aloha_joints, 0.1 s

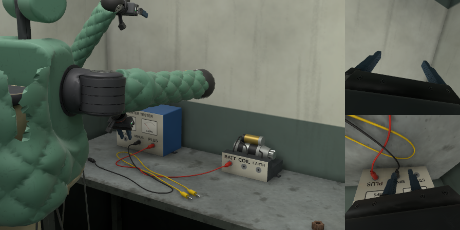R joints 84 20 -107 91 -129 65 -94, 880 45 98, 51 0 -86, 0 100 0, 31. L joints 69 7 -36 110 5 -102 37, 847 -17 674, 95 -2 -32, 2 100 0, 110. Torso joints 825. Base. Camera -1236 -912 867, 91 31 -28, 32 -95 0
[1.203, 0.123, -0.633, 1.918, 0.081, -1.787, 0.653, 1.00, 1.470, 0.347, -1.871, 1.587, -2.260, 1.138, -1.647, 0.28, 0.825, 0.000, 0.000, 0.000]

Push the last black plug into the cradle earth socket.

[1.203, 0.123, -0.633, 1.917, 0.081, -1.786, 0.653, 1.00, 1.480, 0.371, -1.893, 1.663, -2.260, 1.036, -1.808, 0.28, 0.825, 0.000, 0.000, 0.000]
